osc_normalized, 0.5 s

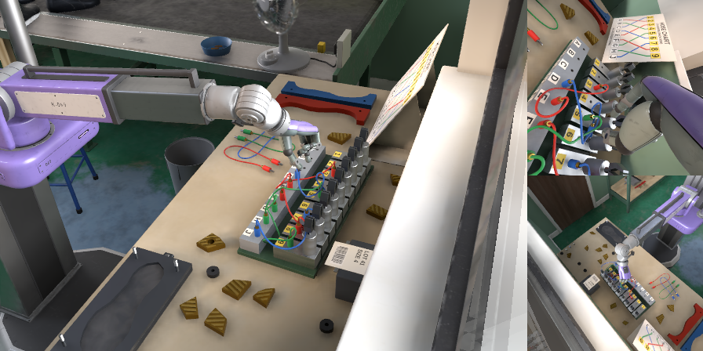R 815 126 174, 29 -9 -95, 30 95 1, 6, tips 15 30 122, 15 65 123, 7 36 86, -9 31 78, -18 33 69. Base. Camera 1186 -884 962, -34 72 -61, 92 40 -4

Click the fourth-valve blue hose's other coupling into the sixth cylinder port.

[0.020, 0.053, -0.008, -0.030, -0.081, 0.149, 0.88, 0.000, 0.000, 0.000, 0.000, 0.000, 0.000, 0.000, 0.000, 0.000, 0.000, 0.000, 0.000, -0.001, -0.002, 0.008, 0.000, 0.000, 0.000]
